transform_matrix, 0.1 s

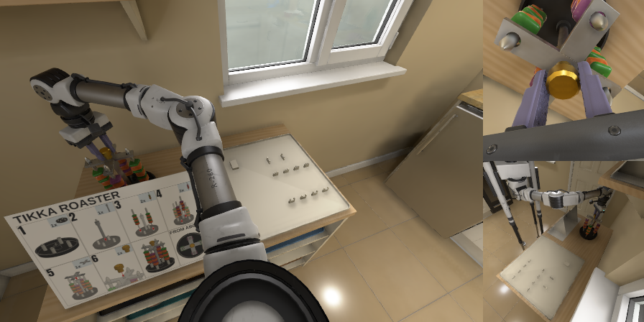R 617 511 227, 0 0 -100, -97 25 0, 30. Base. Head 8 47. Camera 249 12 656, 67 10 -73, 14 -99 0
matrix: -0.252 -0.968 0.003 0.617 -0.968 0.252 0.002 0.511 -0.002 -0.002 -1.000 0.227; gripper: 0.030
base: 0.000 0.000 0.000
head: 0.141 0.822

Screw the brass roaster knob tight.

matrix: -0.684 -0.729 0.004 0.618 -0.729 0.684 0.009 0.510 -0.009 0.003 -1.000 0.227; gripper: 0.000
